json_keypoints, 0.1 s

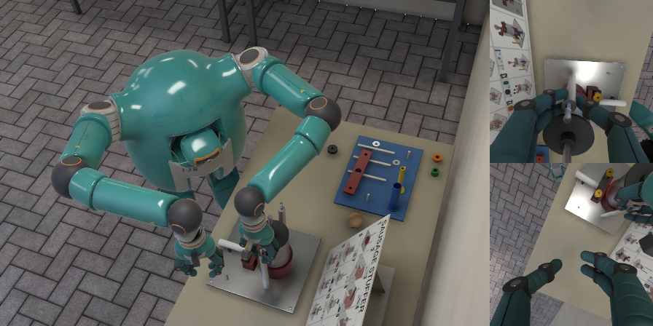R 545 -132 300, -1 0 -100, 26 96 0, 27, tips 0 -22 145, 12 22 147, -12 21 147. L 502 30 182, 4 3 -100, -71 -70 -5, 9, tips 0 13 145, 12 -12 146, -12 -12 146. Base. Camera 1216 -184 1463, -61 18 -77, 39 92 -10
{"right": {"points": [546.7, -132.1, 420.4, 538.8, -154.7, 300.5, 551.2, -109.5, 300.3], "thumb": [0.0, -22.4, 145.3], "index": [11.5, 21.7, 146.9], "middle": [-11.5, 21.5, 147.0]}, "left": {"points": [498.0, 26.6, 302.4, 492.0, 20.4, 181.8, 512.4, 40.4, 183.2], "thumb": [0.0, 13.3, 145.1], "index": [11.5, -12.2, 146.3], "middle": [-11.5, -12.5, 145.9]}, "base": [0.0, 0.0, 0.000]}

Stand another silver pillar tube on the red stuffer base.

{"right": {"points": [546.8, -132.1, 420.6, 538.8, -154.9, 300.7, 551.4, -109.3, 300.5], "thumb": [0.0, -22.7, 145.4], "index": [11.5, 21.4, 147.0], "middle": [-11.5, 22.1, 147.3]}, "left": {"points": [497.2, 27.2, 309.9, 489.6, 20.0, 189.3, 512.6, 42.6, 190.8], "thumb": [0.0, 15.3, 145.1], "index": [11.5, -14.7, 146.3], "middle": [-11.5, -15.1, 146.0]}, "base": [0.0, -0.1, 0.000]}
